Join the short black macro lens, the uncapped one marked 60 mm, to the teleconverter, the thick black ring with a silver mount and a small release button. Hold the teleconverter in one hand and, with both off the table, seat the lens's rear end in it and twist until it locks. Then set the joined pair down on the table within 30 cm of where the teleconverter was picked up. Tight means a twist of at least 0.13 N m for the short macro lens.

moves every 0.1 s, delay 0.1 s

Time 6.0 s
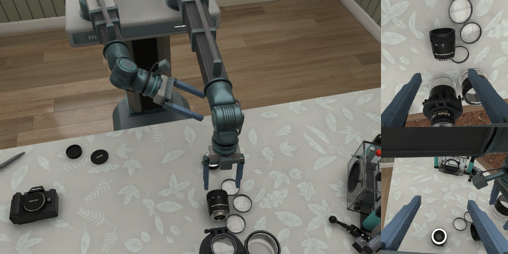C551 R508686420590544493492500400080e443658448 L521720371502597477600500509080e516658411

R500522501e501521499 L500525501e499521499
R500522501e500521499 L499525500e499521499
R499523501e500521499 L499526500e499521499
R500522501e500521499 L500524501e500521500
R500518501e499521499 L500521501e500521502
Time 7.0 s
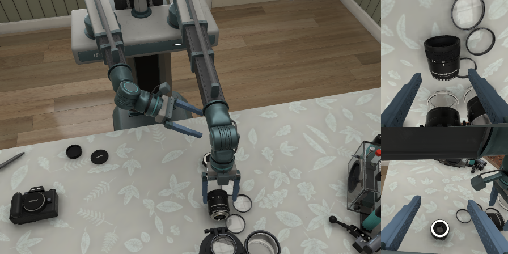C551 R508705420590542493492500400080e442678448 L521740371502597476600500509080e516678412

hold
hold
R500500501 L499500501
R500506501e500507499 L499505501e499507500
R500514501e500515499 L500514501e499515500
R500521501e500521499 L500521500e500521499
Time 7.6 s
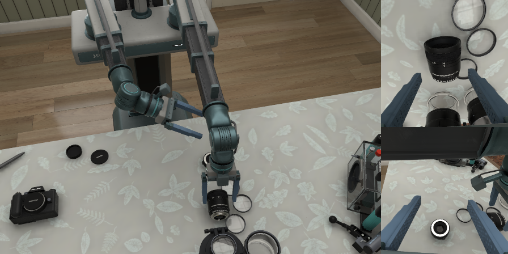C551 R508707420590542493492500400080e442680448 L521742372502597476600500509080e516680412

R500524501e501522499 L500524500e500522498
R500524501e501522499 L500524501e500522498
R499520501e500521499 L500521501e500521501
R499513501e499517499 L500514501e499517502
hold
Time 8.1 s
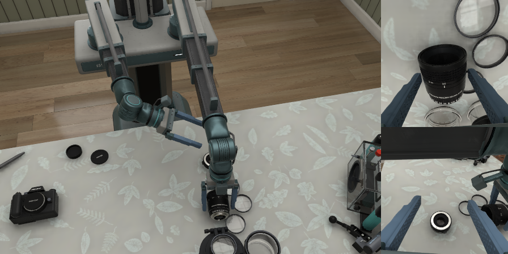C551 R508720420590542493492500400080e442692448 L521754371502597476600500509080e516692411

hold
L500497501500500500460
L500498501500500500460
L500499500500500500460
hold
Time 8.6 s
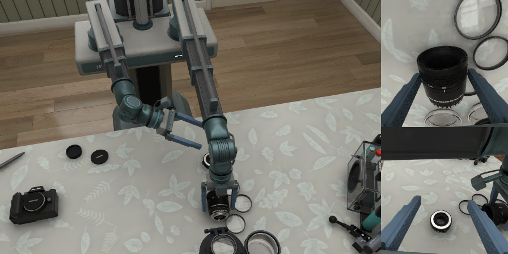C551 R508720420590542493492500400080e442694448 L521755372502597476600500509080e516694412

hold
L499498501499500500490
L499498501499500500490
L499498501500500500490
hold
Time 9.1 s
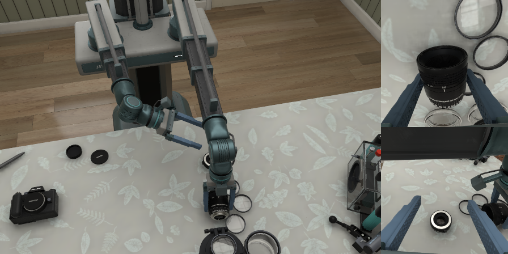C551 R508720420590542493492500400080e442694448 L521755371502597476600500509069e516694412

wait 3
R500497500 L500497501
R500492500e500494498 L500492501e500494500
R500484501e500486499 L500484501e500486500
R499478502e500481499 L500478501e500481500
R499479502e500480499 L500477501e499480501
